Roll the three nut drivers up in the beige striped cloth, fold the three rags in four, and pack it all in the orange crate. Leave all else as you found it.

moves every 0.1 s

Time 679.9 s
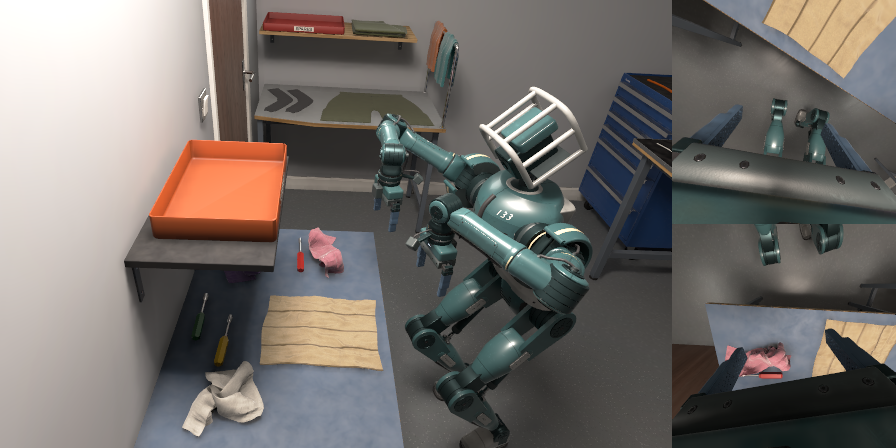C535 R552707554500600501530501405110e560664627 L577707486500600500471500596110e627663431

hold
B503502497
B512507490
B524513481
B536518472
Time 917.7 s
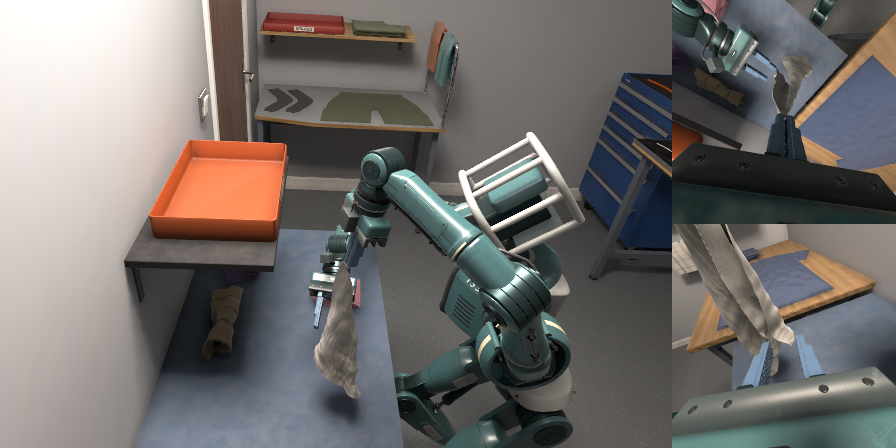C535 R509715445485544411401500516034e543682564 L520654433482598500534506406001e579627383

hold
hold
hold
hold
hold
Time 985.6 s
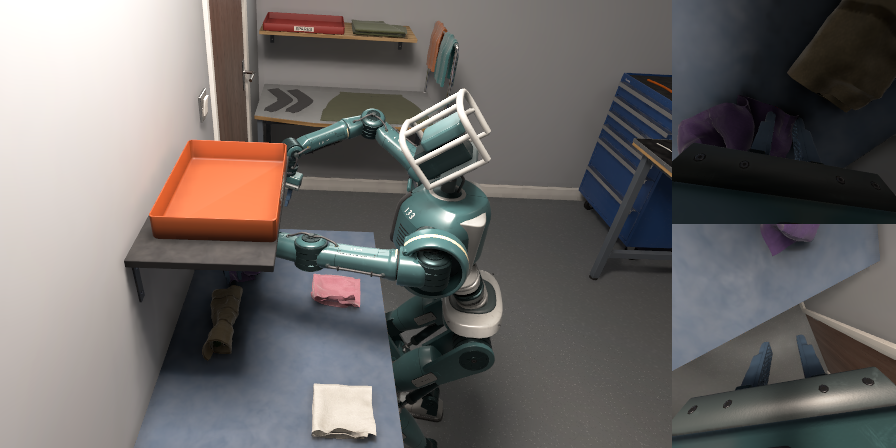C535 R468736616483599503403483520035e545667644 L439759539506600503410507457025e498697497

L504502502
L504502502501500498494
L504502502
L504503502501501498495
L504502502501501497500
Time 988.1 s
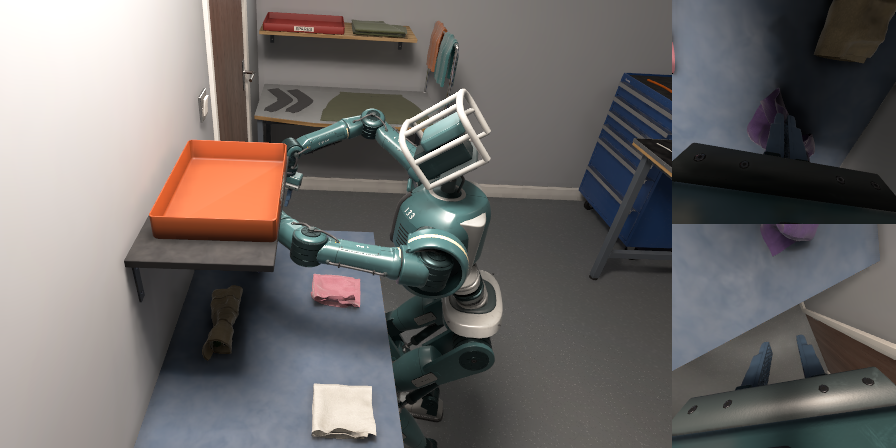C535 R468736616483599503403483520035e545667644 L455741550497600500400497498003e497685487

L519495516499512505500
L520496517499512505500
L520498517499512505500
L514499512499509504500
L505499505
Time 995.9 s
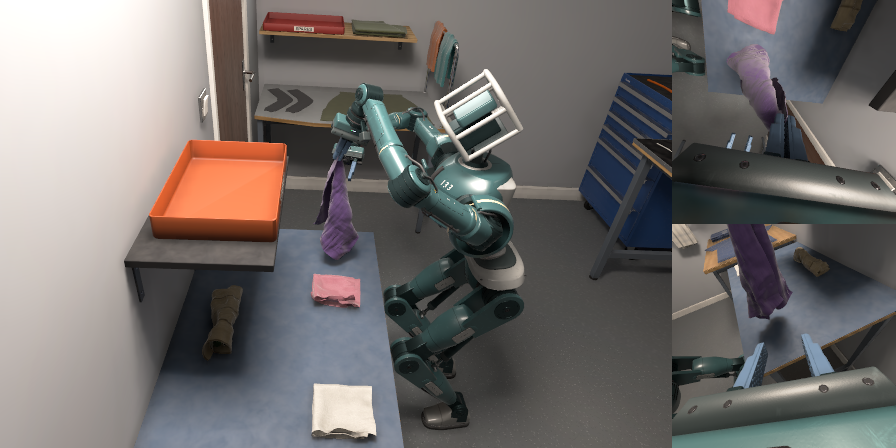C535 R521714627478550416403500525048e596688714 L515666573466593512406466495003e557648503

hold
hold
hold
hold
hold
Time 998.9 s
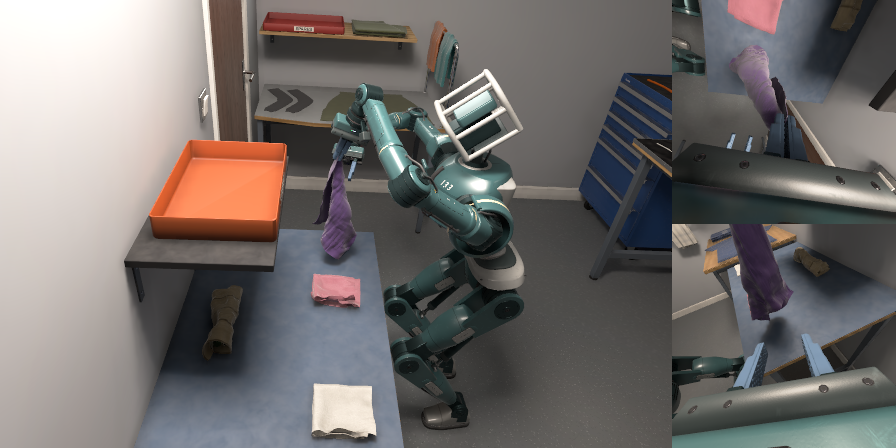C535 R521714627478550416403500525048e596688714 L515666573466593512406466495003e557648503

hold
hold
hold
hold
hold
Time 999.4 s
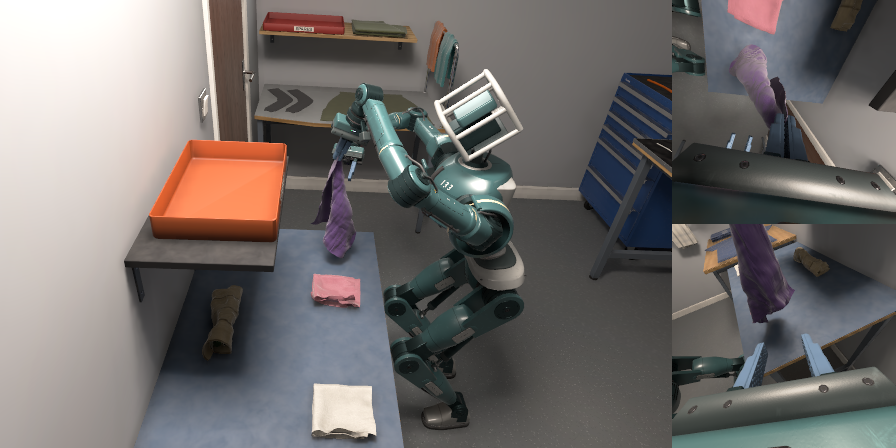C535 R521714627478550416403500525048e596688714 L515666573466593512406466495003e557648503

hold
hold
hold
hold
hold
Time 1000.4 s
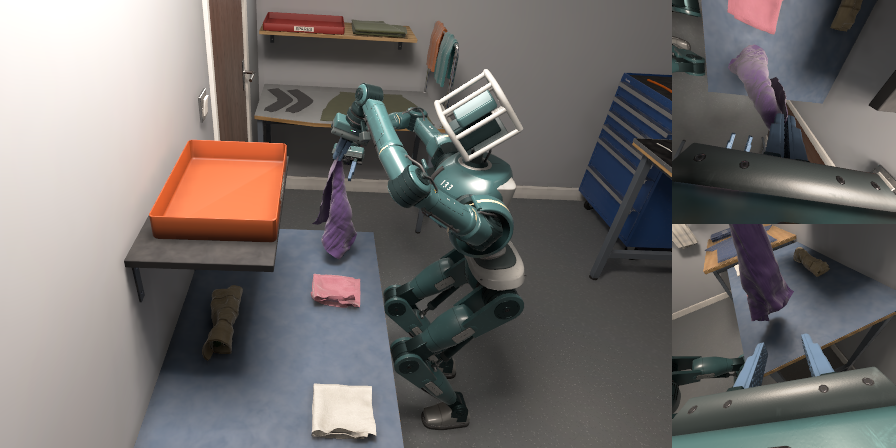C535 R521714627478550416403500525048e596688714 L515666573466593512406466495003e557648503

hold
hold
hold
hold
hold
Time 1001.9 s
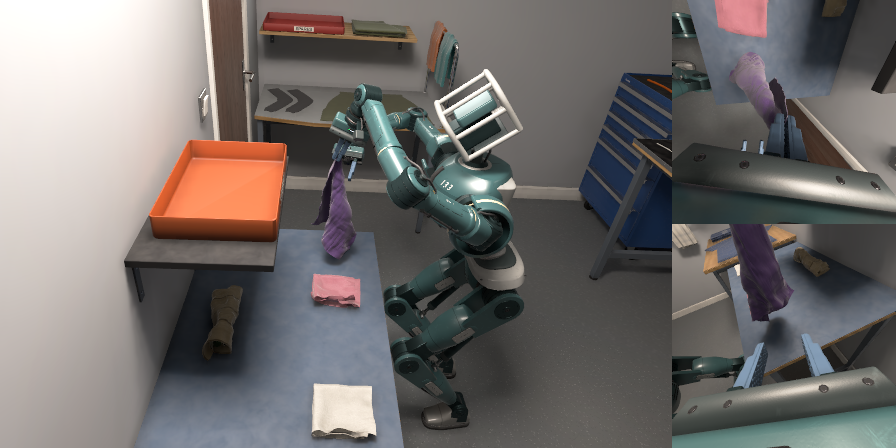C535 R521714627478550416403500525048e596688714 L515666572467593513408465518003e556649503

L499501499494516502500
L499500499495516502500
L500500499495516501500
L500500499494516501500
L499500499494516501500
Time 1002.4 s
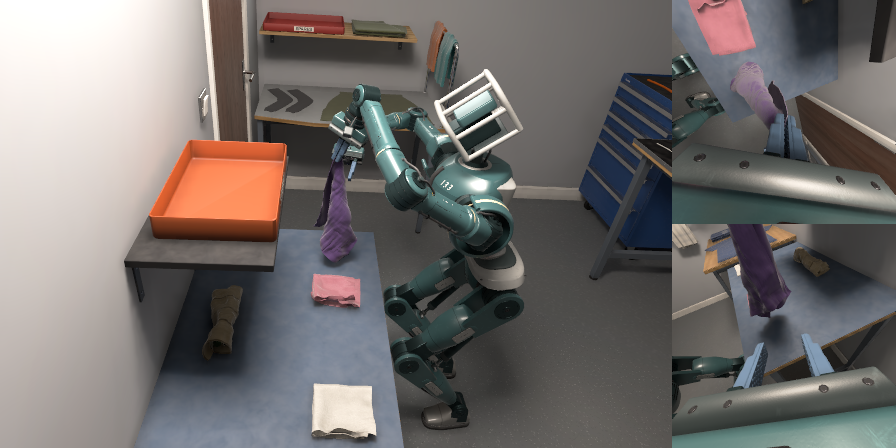C535 R521714627478550416403500525048e596688714 L514666572468594513420466549003e555651503

L499500499495516501500
L499501499495516501500
L499501499494515501500e503497500
L499500499494516502500e506493499
L500499499495516502500
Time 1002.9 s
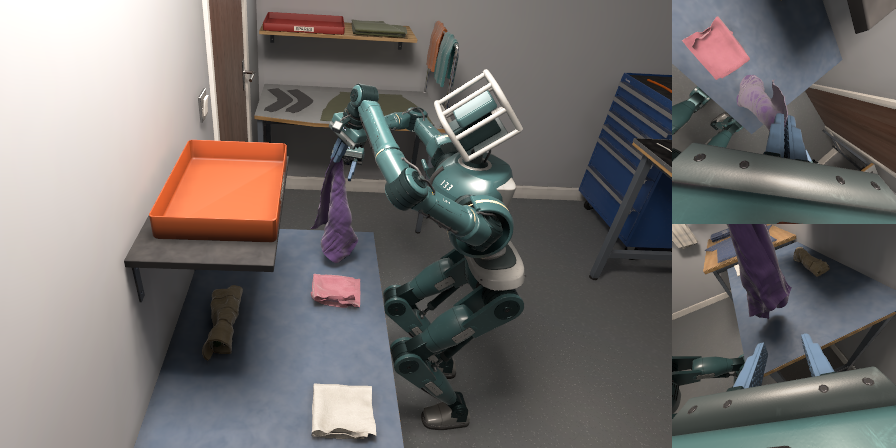C535 R521714627478550416403500525048e596688714 L514667571470594513440471574003e556650503

L500500499495515501500
L499501499495515501500
L499500499495515501500
L500500499496514501500
L500500500496513501500
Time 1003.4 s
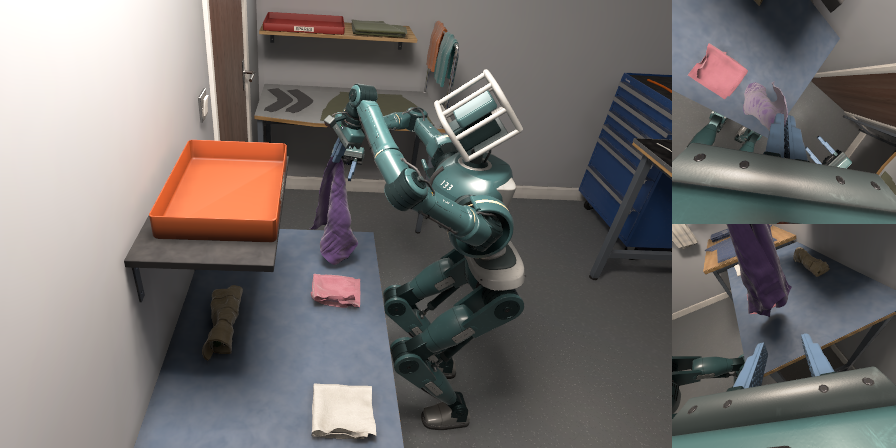C535 R521714627478550416403500525048e596688714 L514667571471595513464477590003e555651503

L499500499496514501500
L499500499496514501500
L499501499496514502500e503496498
L500500499496514502500e506492497
L500499499496514501500
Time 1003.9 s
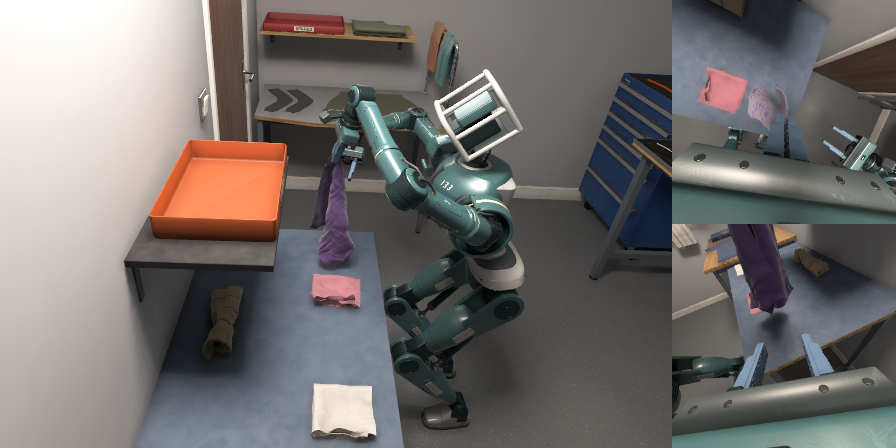C535 R521714627478550416403500525048e596688714 L513667570472595514491483598003e556650502

L499500499496514501500
L499501499496514501500
L500500499496513501500
L500500499496513501500
L499501500496514501500
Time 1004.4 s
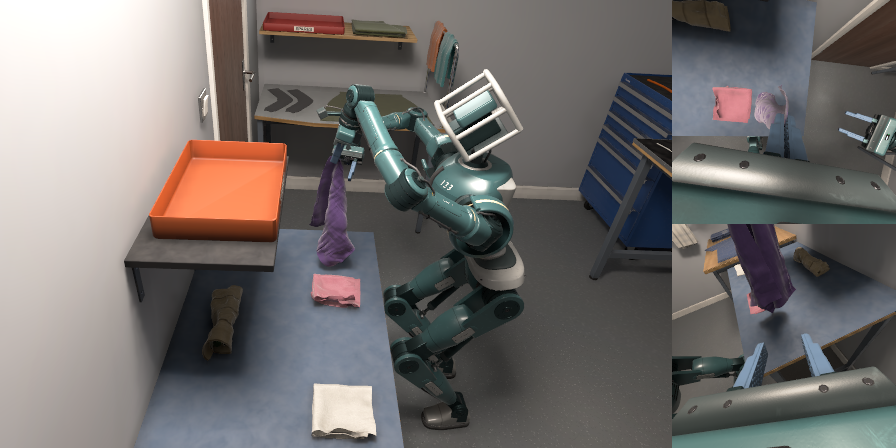C535 R521714627478550416403500525048e596688714 L513667570474596514518491598003e555651503

L499501500496514501500
L500500499496514501500
L500500499496514501500
L499500499496514502500
L499500499496514502500
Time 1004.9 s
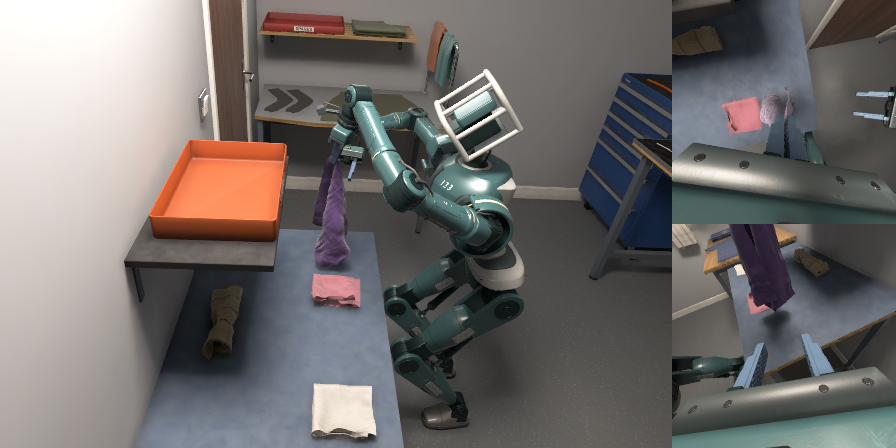C535 R521714627478550416403500525048e596688714 L512667570475596514544499590003e554652503

L500500499496513501500
L500500500498508500500
L500500500
hold
hold
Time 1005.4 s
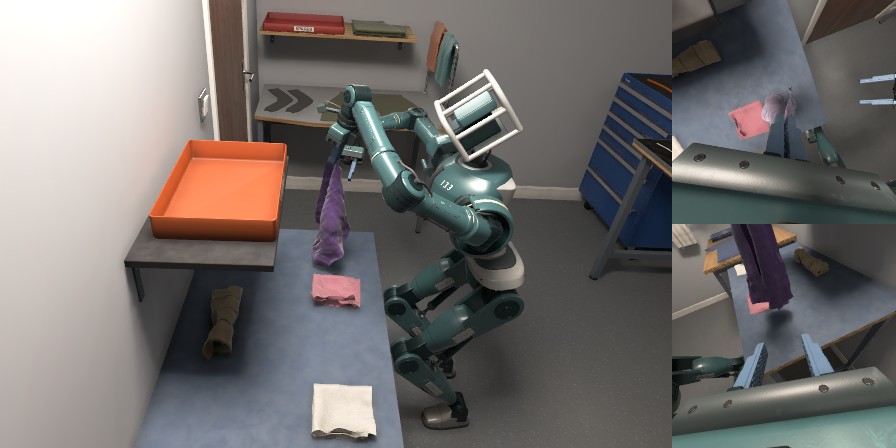C535 R521714627478550416403500525048e596688714 L512667569476596514555502584003e554652503

hold
hold
hold
hold
hold
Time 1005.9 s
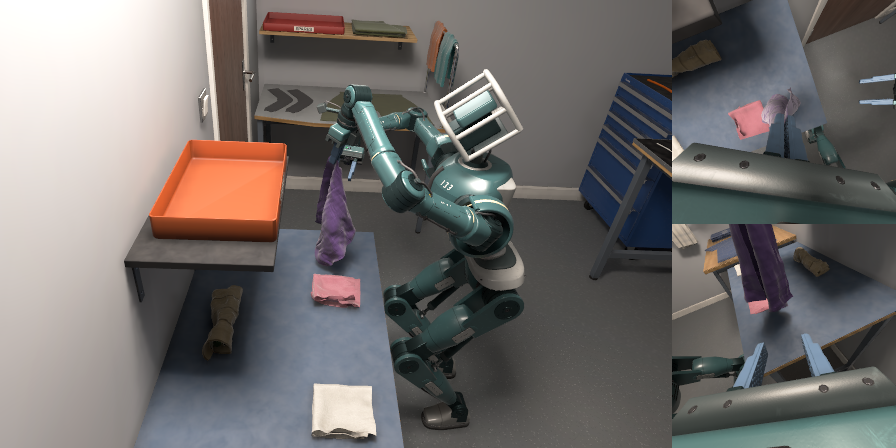C535 R521714627478550416403500525048e596688714 L512667569476596514555502584003e554652503

hold
hold
hold
hold
hold
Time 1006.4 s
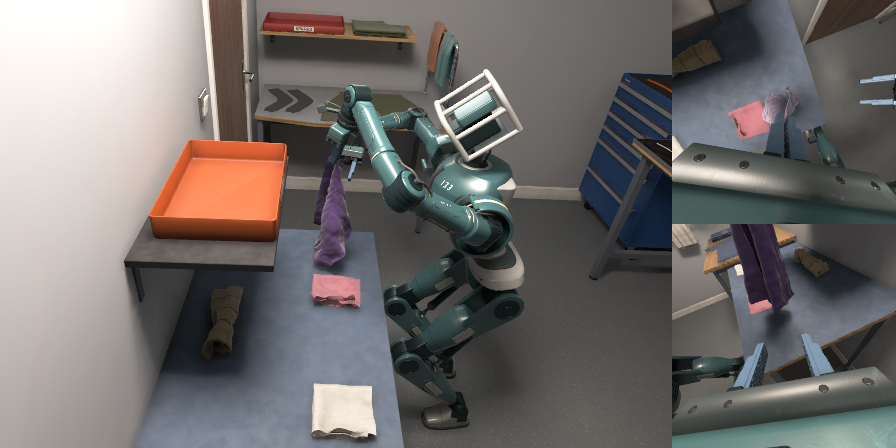C535 R521714627478550416403500525048e596688714 L512667569476596514555502584003e554652503

hold
hold
hold
hold
hold
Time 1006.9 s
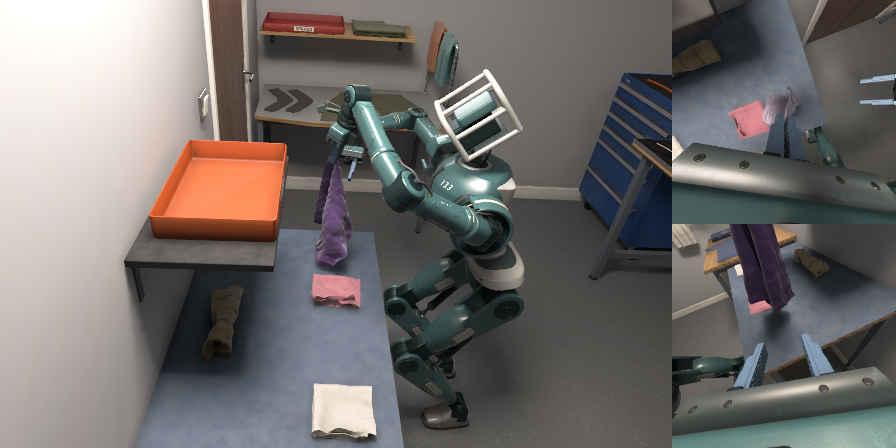C535 R521714627478550416403500525048e596688714 L512667569476596514555502584003e554652503

hold
hold
hold
hold
hold
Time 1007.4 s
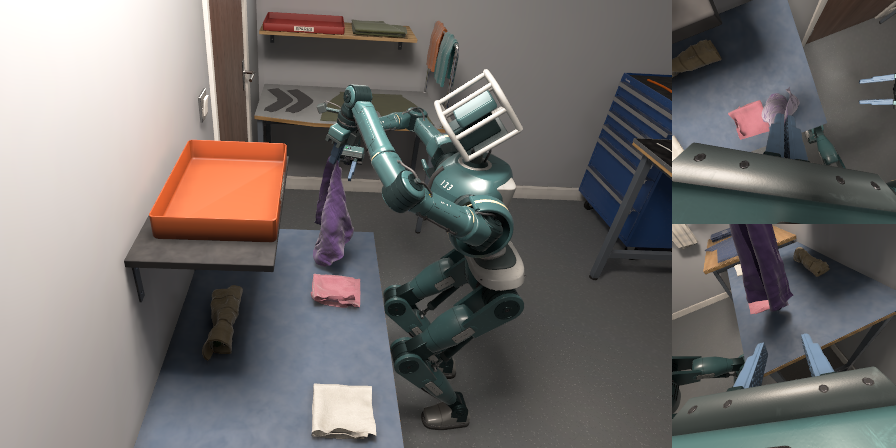C535 R521714627478550416403500525048e596688714 L512667569476596514555502584003e554652503

hold
hold
hold
hold
hold
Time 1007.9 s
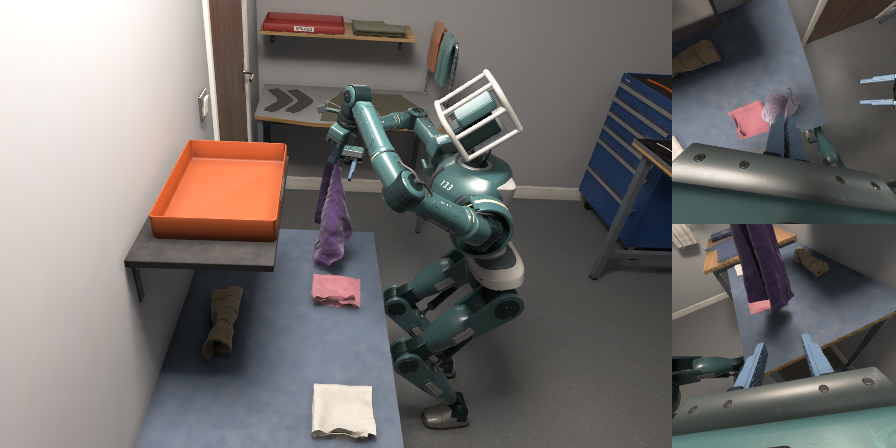C535 R521714627478550416403500525048e596688714 L512667569476596514555502584003e554652503

hold
hold
hold
hold
hold
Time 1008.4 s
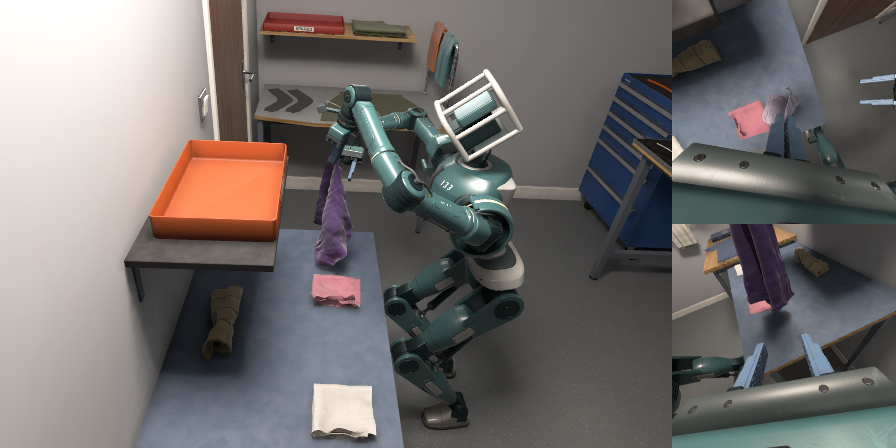C535 R521714627478550416403500525048e596688714 L512667569476596514555502584003e554652503

hold
hold
L503499501502502500500
L505497502504503499500
L506497502506504499500
L506497502506504499500
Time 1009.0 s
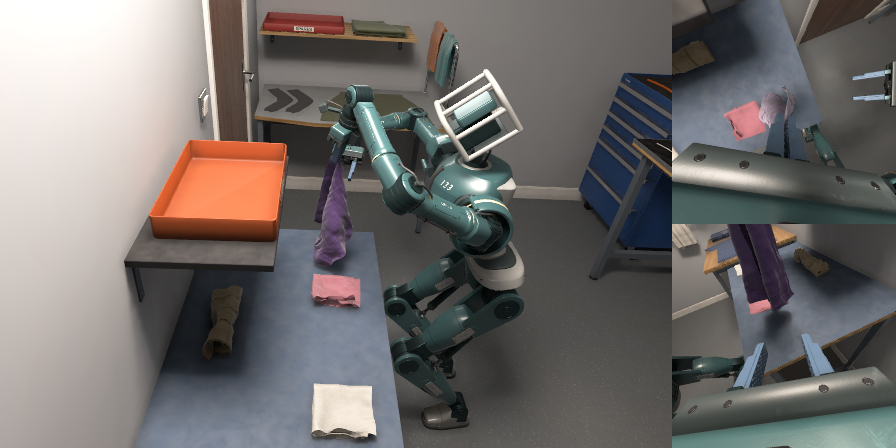C535 R521714627478550416403500525048e596688714 L514666570477595520558497581003e554654501

L506497501505504498500
L507496502506504498500
L506496502506504498500
L506497501506504499500
L506497502505503499500
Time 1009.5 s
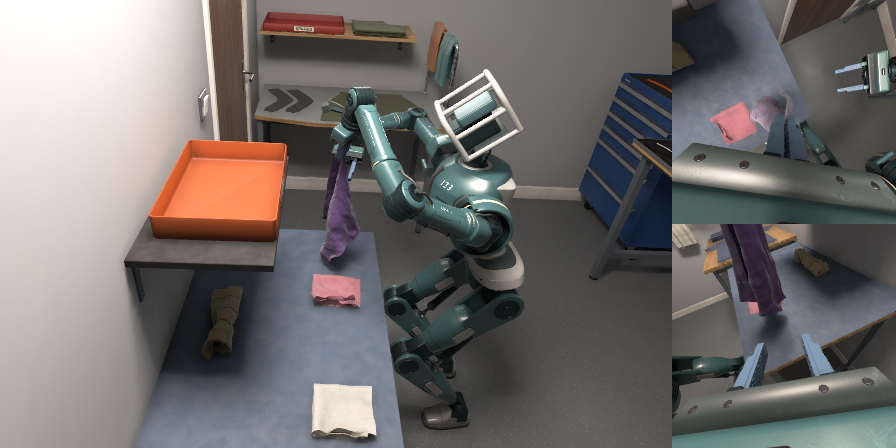C535 R521714627478550416403500525048e596688714 L518664571482593532564486576003e554656497

L507497502505503498500e502501493
L507496502506504498500
L506496501506504499500
L506497502506504499500
L506497502505504498500
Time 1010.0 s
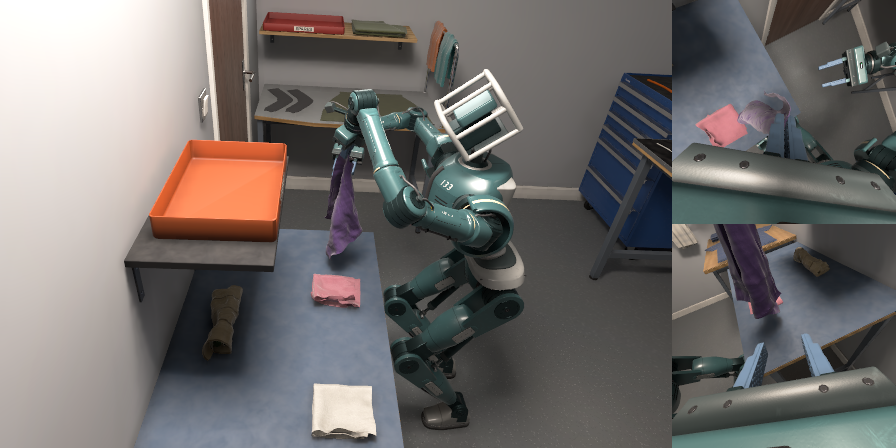C535 R521714627478550416403500525048e596688714 L521662572487590543568477569003e554658494

L504498501
hold
hold
hold
hold
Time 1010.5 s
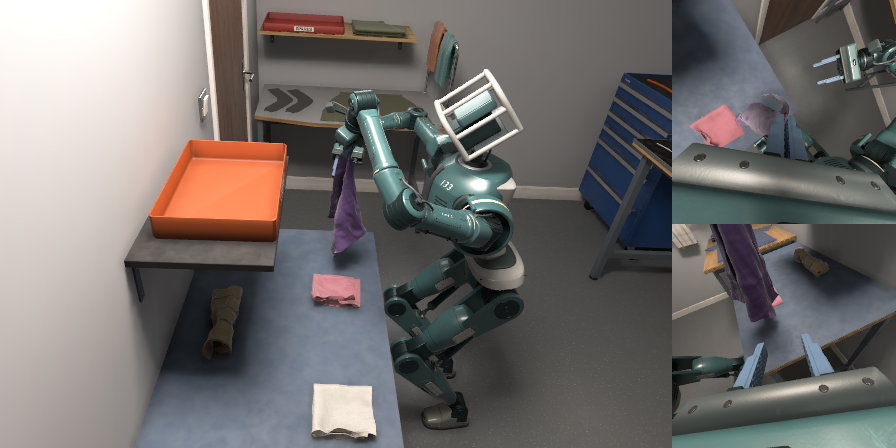C535 R521714627478550416403500525048e596688714 L522662572489589545569475567003e554659493

hold
hold
hold
hold
hold
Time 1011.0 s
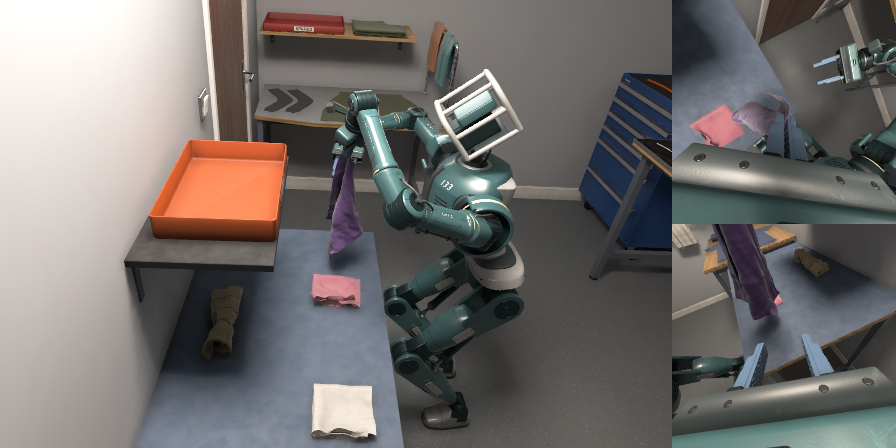C535 R521714627478550416403500525048e596688714 L522662572489589545569475567003e554659493

hold
hold
hold
hold
hold
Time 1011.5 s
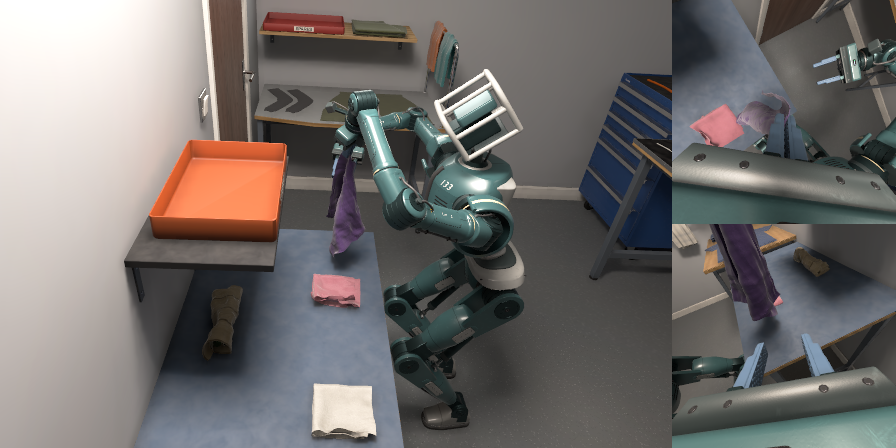C535 R521714627478550416403500525048e596688714 L522662572489589545569475567003e554659493

hold
hold
hold
hold
hold
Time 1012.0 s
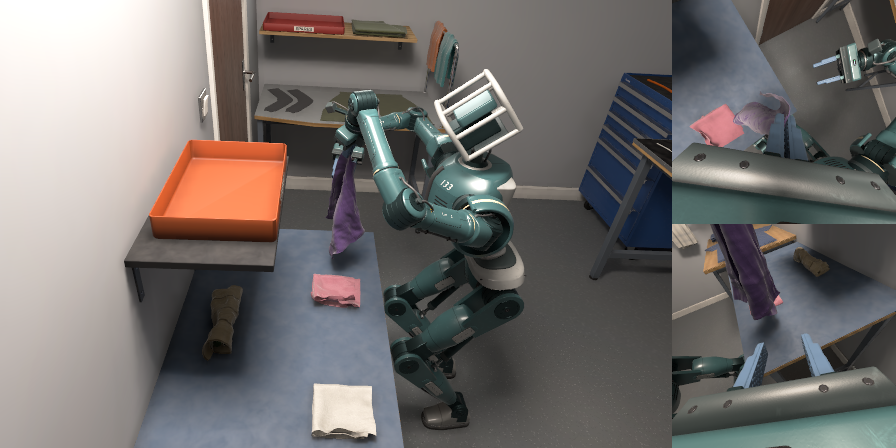C535 R521714627478550416403500525048e596688714 L522662572489589545569475567003e554659493

hold
hold
hold
hold
hold
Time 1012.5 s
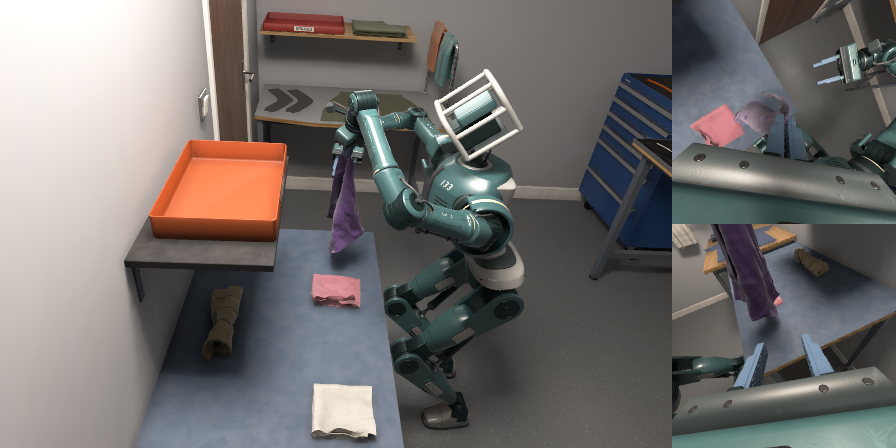C535 R521714627478550416403500525048e596688714 L522662572489589545569475567003e554659493

hold
hold
hold
hold
hold
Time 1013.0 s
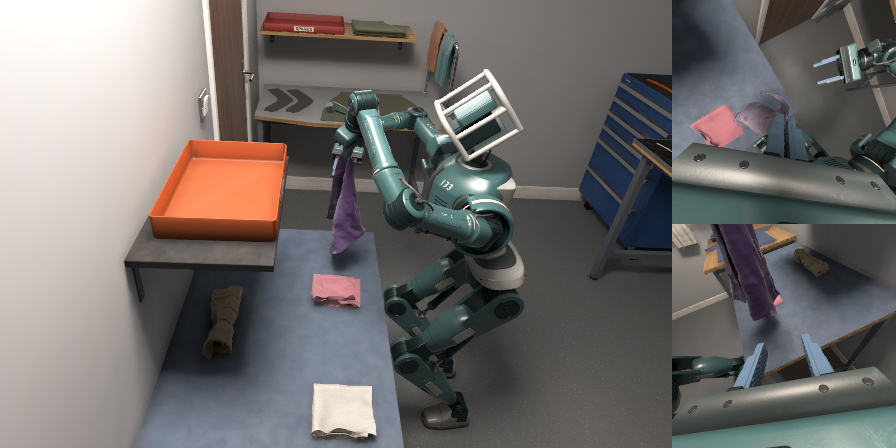C535 R521714627478550416403500525048e596688714 L522662572489589545569475567003e554659493

hold
hold
hold
hold
hold
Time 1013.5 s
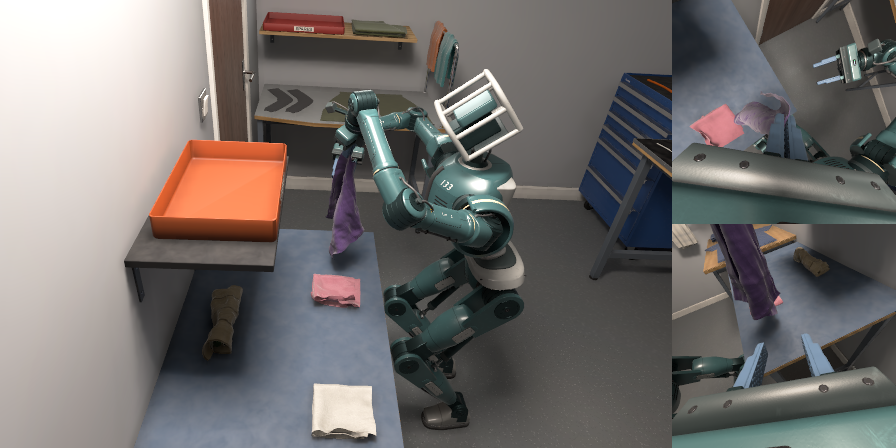C535 R521714627478550416403500525048e596688714 L522662572489589545569475567003e554659493

hold
hold
hold
hold
hold
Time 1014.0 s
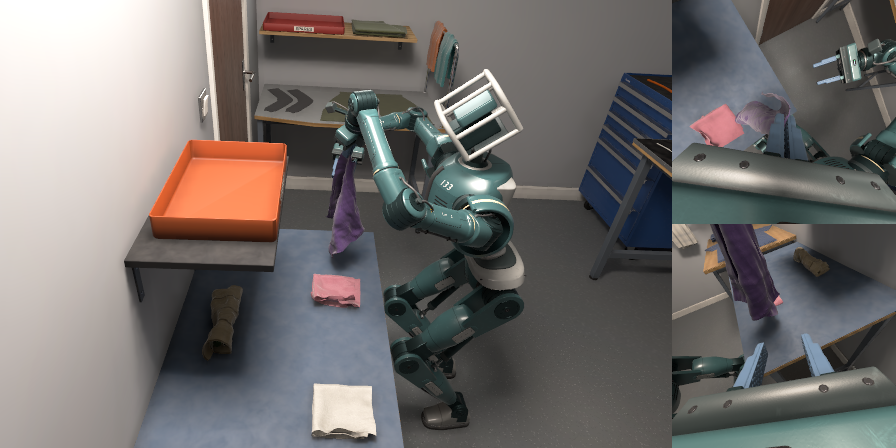C535 R521714627478550416403500525048e596688714 L522662572489589545569475567003e554659493

hold
hold
hold
hold
hold
hold
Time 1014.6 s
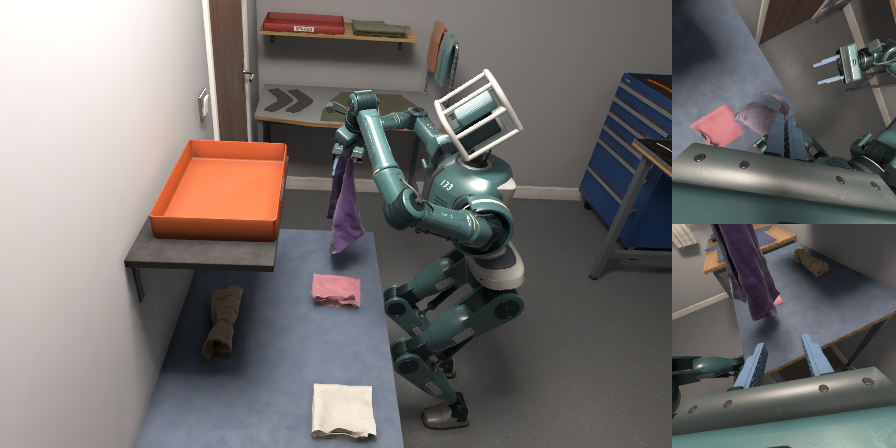C535 R521714627478550416403500525048e596688714 L522662572489589545569475567003e554659493

R495502494500493500500
R490503488501486500500
R488504486501484500500e464489486
R488503486501485500500
R489503486501485501500
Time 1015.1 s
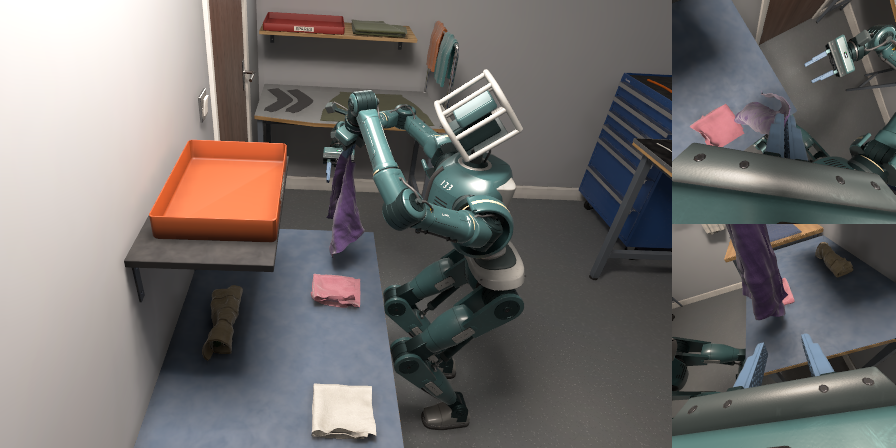C535 R516715621497551414400500503048e582684708 L522662572489589545569475567003e554659493

R490504485501485501500
R490504485501485501500
R491504484501485500500
R492504484501485500500
R493504484501485501500
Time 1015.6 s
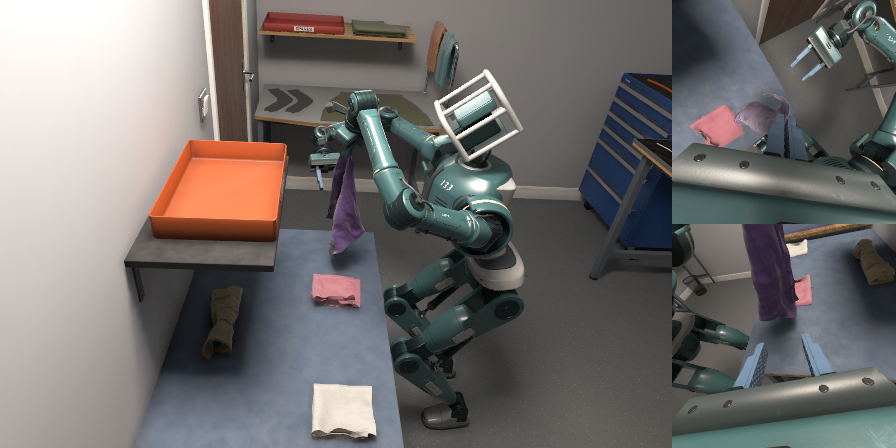C535 R511717613522552418404499473048e564684696 L522662572489589545569475567003e554659493

R493504484501484501500
R493505484501484500500
R494505483501485500500
R495504483502485501500
R495504484502485501500
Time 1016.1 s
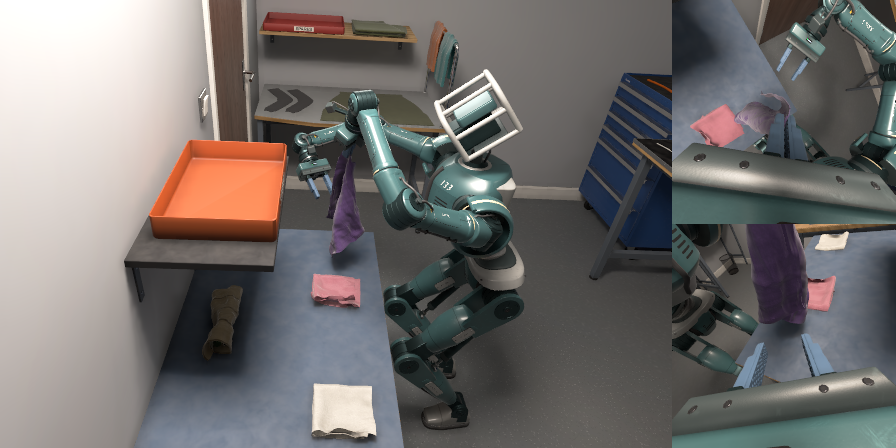C535 R508720604545554429416499446048e549685679 L522662572489589545569475567003e554659493

R496505484501485501500e480500462
R497505483501485501500
R497504483501485501500
R497505483501485500500
R497505482501487500500
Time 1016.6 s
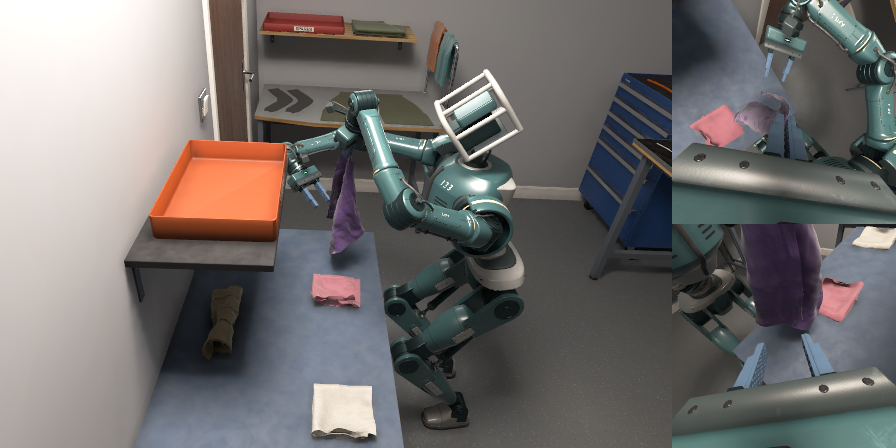C535 R506722595563555446435500424048e539687655 L522662572489589545569475567003e554659493

R498505481501493500500
R498504483
R498502490
R499501496500500500500
hold
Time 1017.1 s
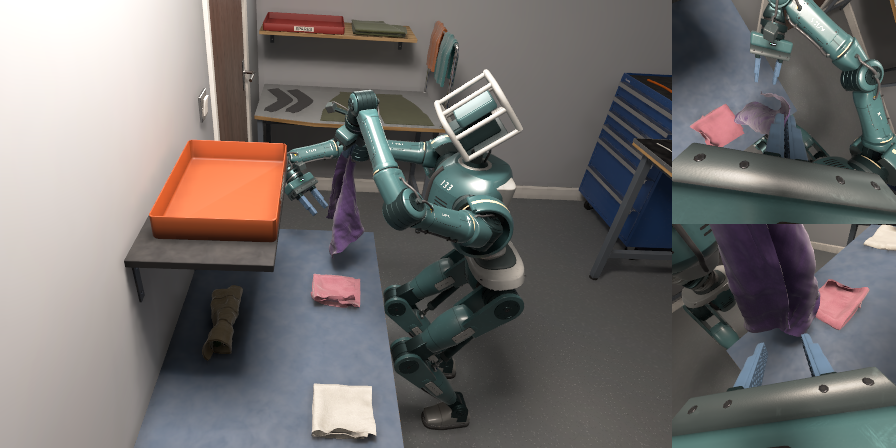C535 R505724588567556451441500419048e537689643 L522662572489589545569475567003e554659493

hold
hold
R504501497500498501500
R509502494500497501500
R512502493500496500500
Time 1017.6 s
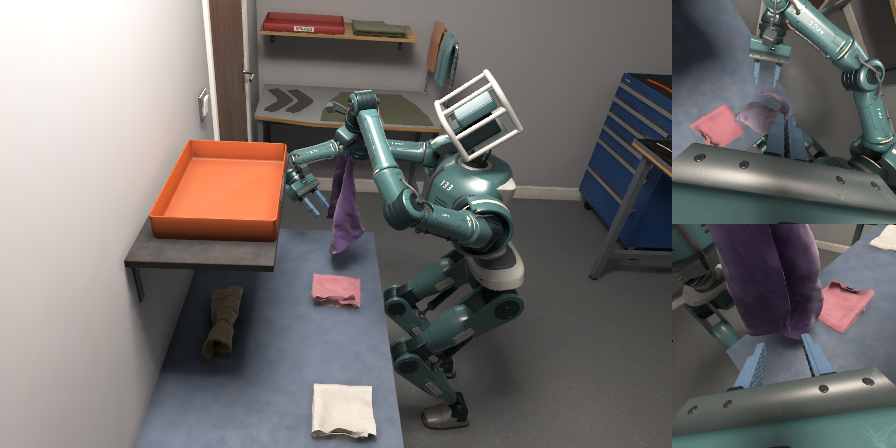C535 R507724586568556453443500418048e537689644 L522662572489589545569475567003e554659493

R512502493500496500500
R511502492500496501500
R511502493501496501500
R511502493501496500500
R510502493500497500500
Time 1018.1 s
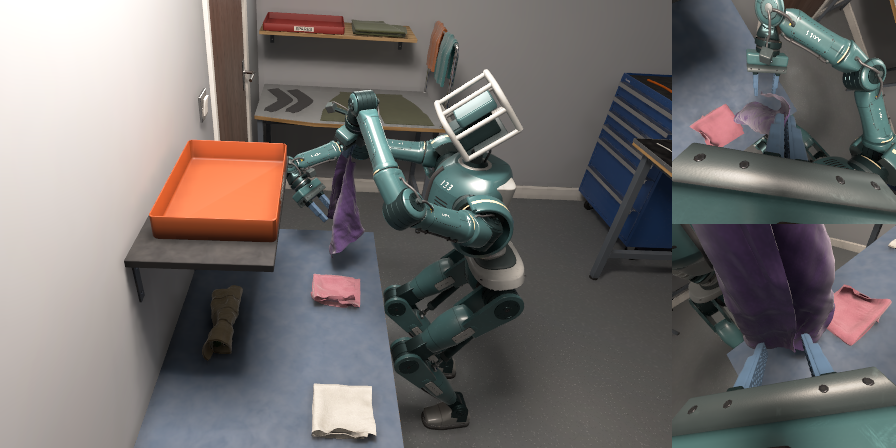C535 R514725582571557459450500413048e537688645 L522662572489589545569475567003e554659493

R506502496500498500500
hold
R500500500
R500500500500500500477
hold
hold
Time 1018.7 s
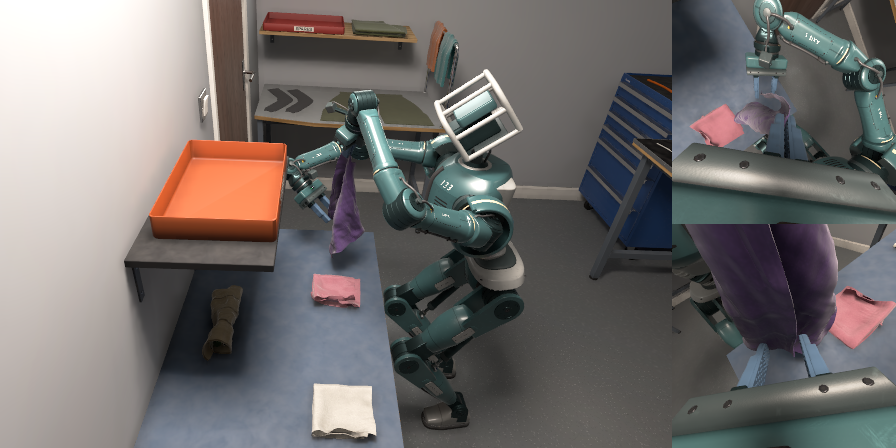C535 R514726581571557460451500413038e537688645 L522662572489589545569475567003e554659493

hold
hold
hold
hold
hold
hold
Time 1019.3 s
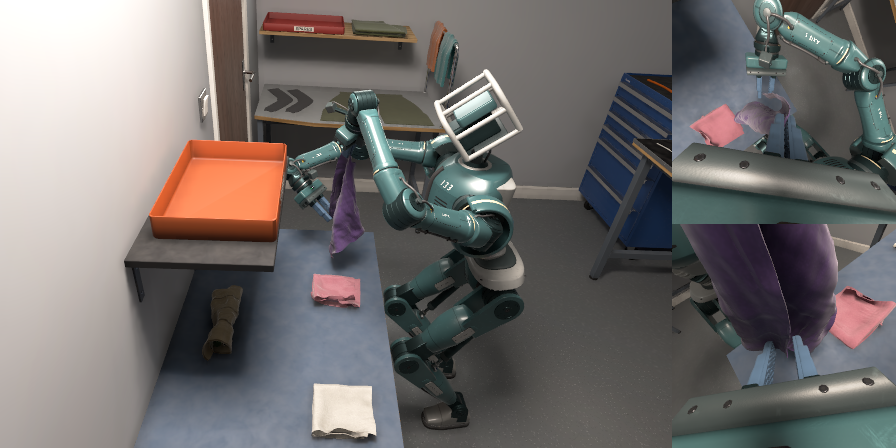C535 R514726581571557460451500413025e537688645 L522662572489589545569475567003e554659493

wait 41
R500500500500500500490
R500500500500500500490
R500500500500500500480
hold
hold
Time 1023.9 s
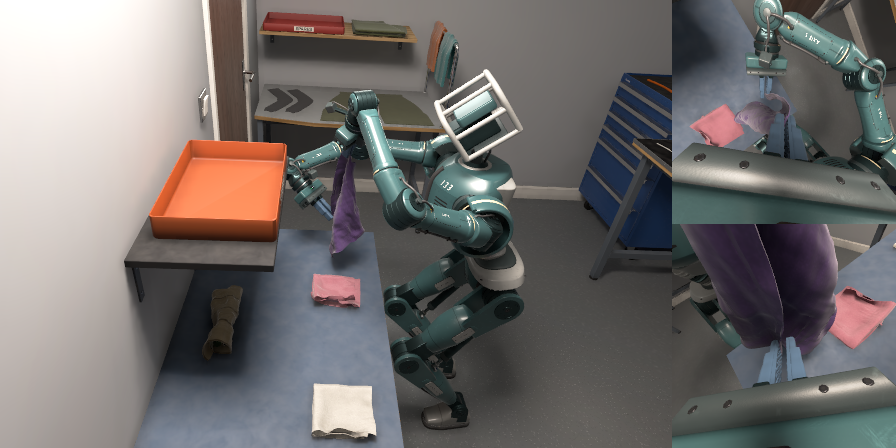C535 R514726581571557460451500413009e537688645 L522662572489589545569475567003e554659493

hold
hold
hold
hold
hold
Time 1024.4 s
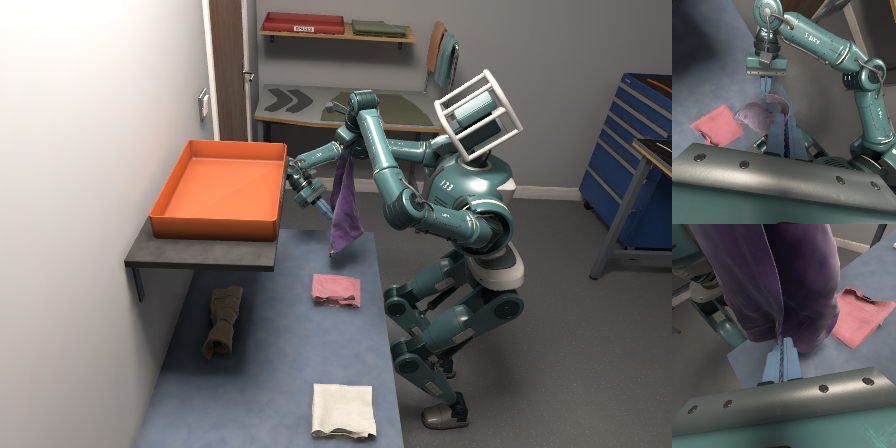C535 R514726581571557460451500413002e537688645 L522662572489589545569475567003e554659493

hold
hold
hold
hold
hold
hold
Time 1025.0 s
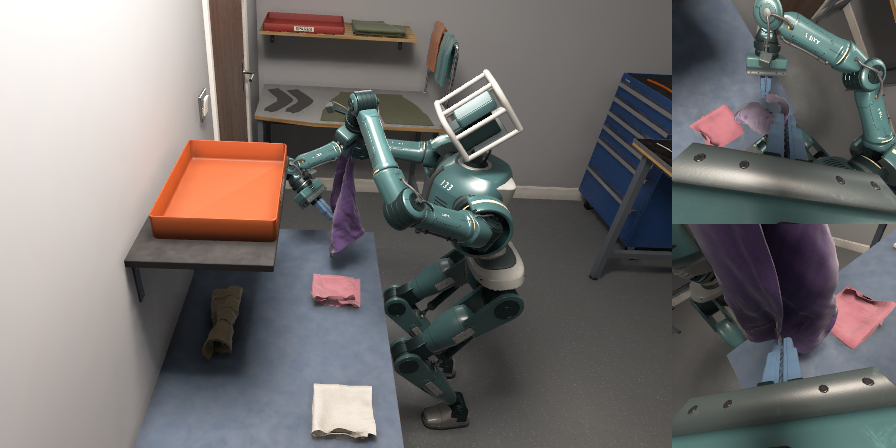C535 R514726581571557460451500413002e537688645 L522662572489589545569475567003e554659493

hold
hold
hold
hold
hold
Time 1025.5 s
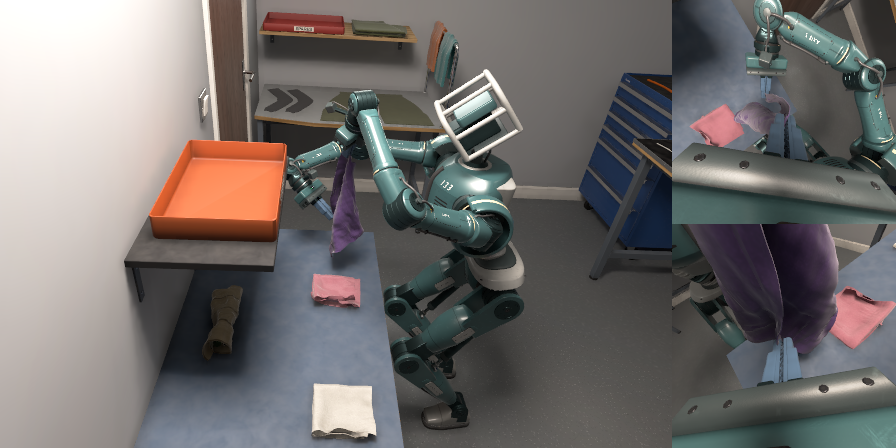C535 R514726581571557460451500413002e537688645 L522662572489589545569475567003e554659493

hold
R500496503501504503500 L499499496500499501500
R499493506503509505500e505485526 L499498492499498502500
R498491508503511506500e506482528 L499497490498497502500
R498492508503511506500 L498498490497497502500
